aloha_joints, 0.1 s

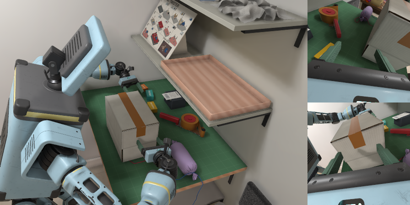R joints 77 62 -70 108 -27 46 -80, 441 -134 1020, -1 99 -17, 99 -1 -12, 91. L joints 65 59 -42 72 -46 73 -80, 551 353 963, 23 -89 -40, -96 -27 6, 90. Torso joints 448. Base. Camera 70 -924 1861, 35 74 -58, 92 -38 7
[1.140, 1.032, -0.734, 1.250, -0.811, 1.278, -1.404, 0.82, 1.350, 1.080, -1.215, 1.891, -0.471, 0.809, -1.404, 0.82, 0.448, 0.000, 0.000, 0.000]

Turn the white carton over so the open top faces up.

[1.126, 1.072, -0.739, 1.223, -0.667, 1.468, -1.232, 0.82, 1.369, 1.056, -1.250, 1.843, -0.412, 0.851, -1.221, 0.82, 0.448, 0.000, 0.000, 0.000]
